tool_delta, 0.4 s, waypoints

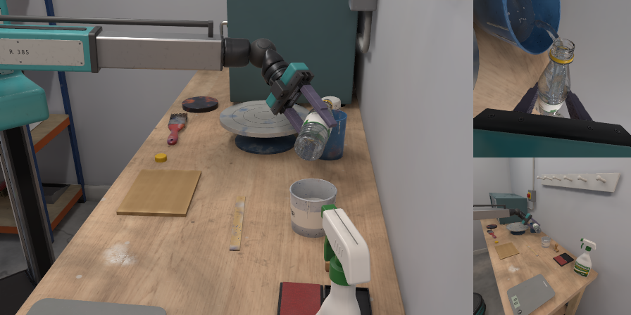R 181 453 1071, 47 51 -72, 45 -84 -31, 60. Camera 572, -1 43 90, 100 3 0

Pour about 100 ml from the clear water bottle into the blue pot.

R498505497497497496494
